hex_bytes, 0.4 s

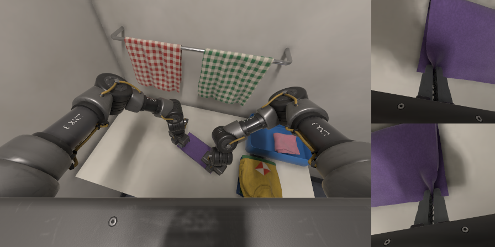R 123 729 212, -8 99 7, 75 10 -65, 4. L -26 729 340, 8 99 -7, 75 -11 -65, 4. Base. Head 0 56. Camera 758, 0 83 56, 100 0 0

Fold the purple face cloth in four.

80480E800800800800FFF80B7F87F7800800800FFF800800800800800
